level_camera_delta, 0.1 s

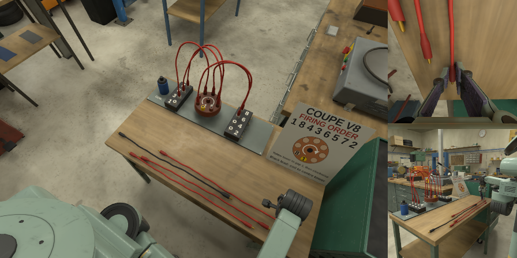R 332 829 63, 18 98 -10, 53 -1 85, 14. Base. Camera 851, -1 86 51, 100 1 0

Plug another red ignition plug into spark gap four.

R500495500500500500486 B500500500
